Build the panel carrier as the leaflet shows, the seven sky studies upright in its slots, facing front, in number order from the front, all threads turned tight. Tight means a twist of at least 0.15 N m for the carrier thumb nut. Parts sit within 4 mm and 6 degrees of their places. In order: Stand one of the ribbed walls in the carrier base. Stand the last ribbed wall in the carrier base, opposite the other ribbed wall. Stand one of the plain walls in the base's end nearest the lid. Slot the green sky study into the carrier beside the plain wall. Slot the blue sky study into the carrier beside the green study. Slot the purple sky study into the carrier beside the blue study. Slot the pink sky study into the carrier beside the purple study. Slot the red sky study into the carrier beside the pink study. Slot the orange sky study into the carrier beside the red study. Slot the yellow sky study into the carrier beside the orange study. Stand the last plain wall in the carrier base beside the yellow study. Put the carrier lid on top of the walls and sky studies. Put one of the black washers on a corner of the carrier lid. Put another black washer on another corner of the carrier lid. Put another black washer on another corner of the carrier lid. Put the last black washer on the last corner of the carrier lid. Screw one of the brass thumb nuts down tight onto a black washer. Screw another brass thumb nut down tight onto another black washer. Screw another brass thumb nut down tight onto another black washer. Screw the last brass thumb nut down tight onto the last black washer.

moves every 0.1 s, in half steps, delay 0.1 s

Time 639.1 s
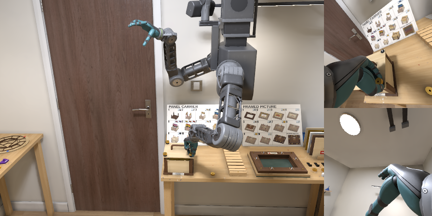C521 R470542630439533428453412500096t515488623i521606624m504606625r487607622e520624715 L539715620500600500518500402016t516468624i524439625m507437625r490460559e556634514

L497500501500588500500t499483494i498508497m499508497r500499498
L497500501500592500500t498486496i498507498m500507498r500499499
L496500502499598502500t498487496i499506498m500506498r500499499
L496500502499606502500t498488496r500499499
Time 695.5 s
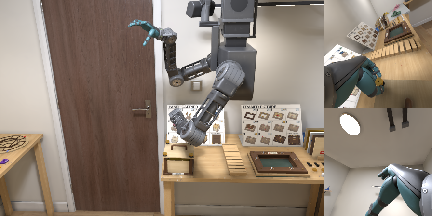C521 R470542630439533428453412500096t515488623i521606624m504606625r487607622e520624715 L543715658500600499422499438025t515473623i524433625m505434625r490458558e538657560

L503502499503386499500r500501505
L503500499503386499500t500501500r500501505
L503500502502386501500t500501500i500499500r500501504
L503500502502386501500
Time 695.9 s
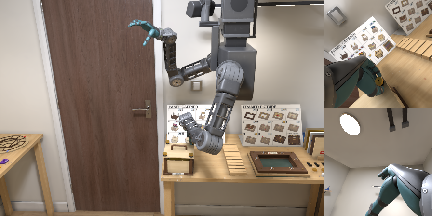C521 R470542630439533428453412500096t515488623i521606624m504606625r487607622e520624715 L543715658501600499493499400027t515474624i524432625m506432626r490460564e558662548

L502500504503386502500
L502500504502386501500r500500501
L503500502501386503500
L501500503499386502500
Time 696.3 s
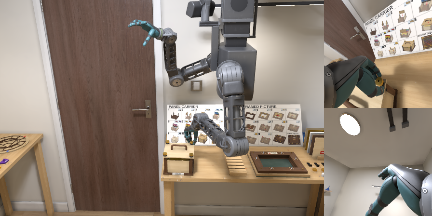C521 R470542630439533428453412499096t515488623i521606624m504606625r487607622e520624715 L543715658502600500561499421028t515474624i524432625m506432626r490460566e583667552

L502500501499386502500t500499500i500501500m500502500
L499498502499386502500t500495500i500505500m500505500e610474627
L501498503499386502500m500505500e561478621
L501498503499414502500t500496500i500505500e511494580
